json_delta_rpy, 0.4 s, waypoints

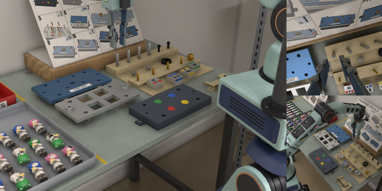R 643 189 929, 0 0 -100, 26 -97 0, 32. Base. Camera -579 741 1436, 77 -42 -48, -47 -88 2

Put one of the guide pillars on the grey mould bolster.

{"arm": {"position": {"x": 2.8, "y": 0.7, "z": -56.3}, "rotation": {"roll": 0.2, "pitch": -0.6, "yaw": 0.5}}, "base": {"forward": 0.0, "left": 0.1, "turn_left": 0.0}}
